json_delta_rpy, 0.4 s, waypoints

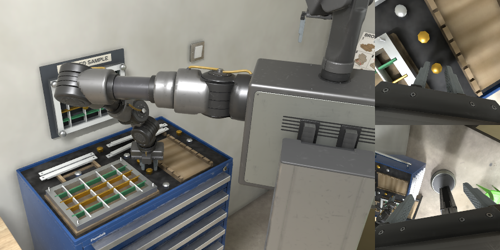R 489 12 497, 0 0 -100, 0 -100 0, 110. L 285 532 28, 33 8 -94, 24 -97 0, 34. Base. Camera -797 114 850, 85 22 -49, 26 -96 3

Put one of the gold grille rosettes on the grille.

{"right": {"position": {"x": -0.2, "y": -0.1, "z": 0.2}}, "left": {"position": {"x": 2.7, "y": 0.8, "z": -8.4}}}
